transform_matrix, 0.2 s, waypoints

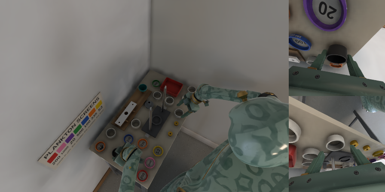R 447 -196 52, 21 49 -85, -91 40 0, 74. L 447 256 30, 49 22 -84, -41 91 1, 56. Base. Camera 116 291 1051, 46 -30 -83, -57 -82 -1
right matrix: -0.342 -0.915 0.215 0.447 -0.774 0.404 0.488 -0.196 -0.533 0.001 -0.846 0.052; gripper: 0.074
left matrix: -0.773 -0.407 0.486 0.447 -0.341 0.913 0.223 0.256 -0.535 0.007 -0.845 0.030; gripper: 0.056
base: 0.000 0.000 0.000

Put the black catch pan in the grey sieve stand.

right matrix: -0.347 -0.912 0.218 0.447 -0.772 0.410 0.486 -0.197 -0.532 0.001 -0.847 0.052
left matrix: -0.778 -0.402 0.483 0.447 -0.341 0.916 0.213 0.257 -0.528 0.001 -0.849 0.033; gripper: 0.052
base: 0.000 -0.001 0.001
